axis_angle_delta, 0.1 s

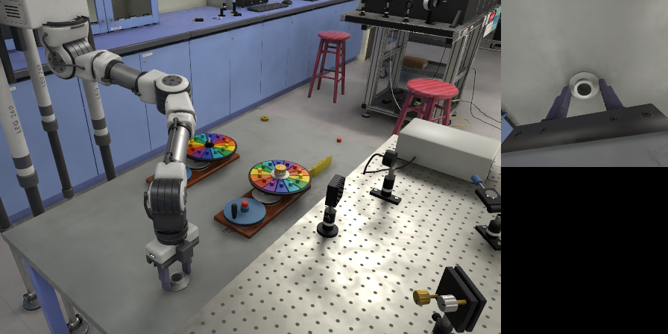R 795 -295 18, 0 -1 -100, 18 98 -1, 52. Base. Camera 1212 -791 693, -37 77 -52, 89 45 2

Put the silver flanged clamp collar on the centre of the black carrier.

position: 0.0 -0.1 0.0; rotation: 0.97 -0.22 -0.08 0.2; gripper: 3.0
base: 0.0 0.0 0.0
